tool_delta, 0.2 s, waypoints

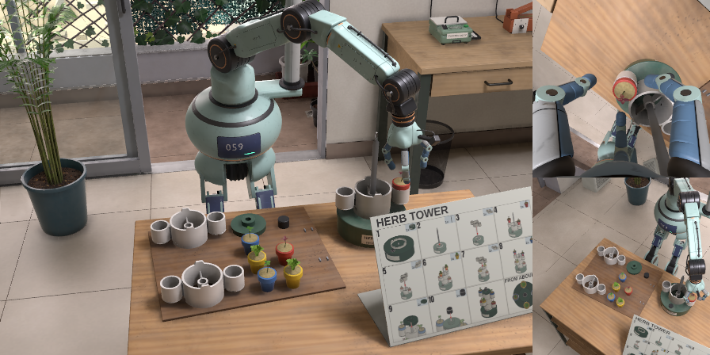R 362 943 1577, 15 99 3, -94 15 -31, 77, tips 0 -48 147, 39 23 147, -40 23 147. Base. Camera 1142, -1 52 85, 100 2 0

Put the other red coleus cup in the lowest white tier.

R539508475508506498497t500503500i500500500m502500499 B500500500
